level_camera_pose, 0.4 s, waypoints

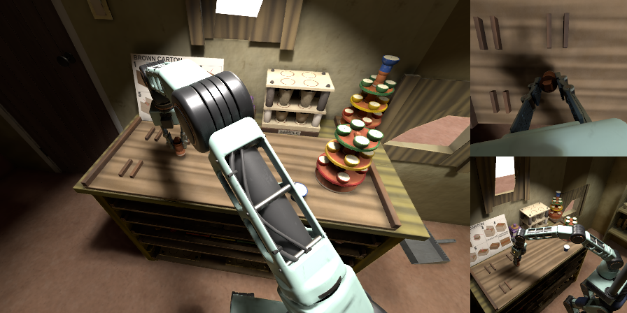R -215 512 582, -2 99 14, 100 0 9, 34. Base. Head 8 45. Camera 606, 0 71 71, 100 0 0
R446628395498599514600500509034 B500500500 E500500

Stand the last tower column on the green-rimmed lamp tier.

R481608390500599515600499501024
